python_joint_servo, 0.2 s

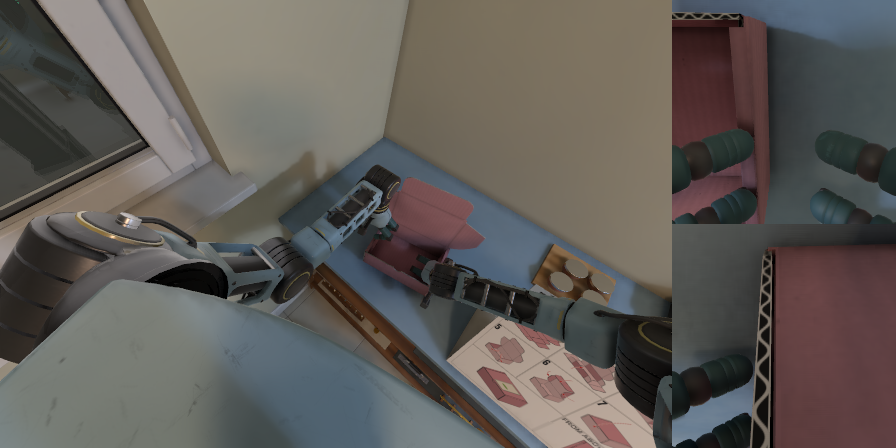R joints 65 16 -122 76 31 -48 14, 495 -83 12, 49 0 -87, 4 100 2, 29, tips 19 -22 109, 19 22 109, -19 22 109, -19 -22 109. L joints 25 -5 -12 67 2 -91 -79, 502 135 64, 0 -2 -100, 4 100 -2, 29, tips 19 22 109, 19 -22 109, -19 -23 109, -19 22 109. Torso joints 870. Base. Head 30 58. Camera 104 34 736, 46 27 -85, 50 -87 0
right.servo_j([1.130, 0.283, -2.127, 1.329, 0.535, -0.834, 0.244])
right.gripper.move(0.029)
right.move_thumb(0.019, -0.022, 0.109)
right.move_index(0.019, 0.022, 0.109)
right.move_middle(-0.019, 0.022, 0.109)
right.move_ring(-0.019, -0.022, 0.109)
left.servo_j([0.429, -0.082, -0.210, 1.163, 0.033, -1.596, -1.384])
left.gripper.move(0.029)
left.move_thumb(0.019, 0.022, 0.109)
left.move_index(0.019, -0.022, 0.109)
left.move_middle(-0.019, -0.023, 0.109)
left.move_ring(-0.019, 0.022, 0.109)
torso.move(0.870)
base.move(0.000, 0.000, 0.000)
head.move(0.525, 1.014)

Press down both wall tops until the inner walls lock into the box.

right.servo_j([1.121, 0.281, -2.126, 1.323, 0.497, -0.836, 0.269])
right.move_thumb(0.019, -0.023, 0.109)
right.move_index(0.019, 0.022, 0.108)
right.move_middle(-0.019, 0.022, 0.108)
left.servo_j([0.436, -0.084, -0.215, 1.147, 0.027, -1.586, -1.378])
left.gripper.move(0.041)
left.move_thumb(0.019, 0.023, 0.109)
left.move_index(0.019, -0.035, 0.118)
left.move_middle(-0.019, -0.032, 0.116)
torso.move(0.869)
